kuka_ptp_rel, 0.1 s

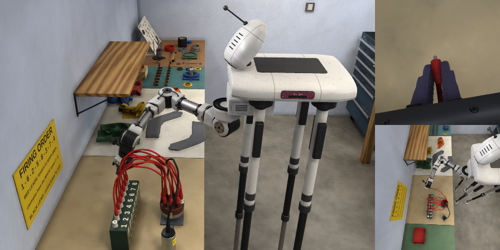R joints 39 96 -97 112 72 -83 -80, 753 96 69, 33 -14 -93, -42 -91 -1, 13. Torso joints 668. Base. Camera 344 1630 1202, 4 -87 -49, -100 -5 0

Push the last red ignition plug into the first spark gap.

PTP_REL {A1 -2.24, A2 -0.25, A3 2.21, A4 -3.71, A5 4.69, A6 -1.64, A7 -1.82}
GRIP(0.3)
SET_torso({t1 1.2})
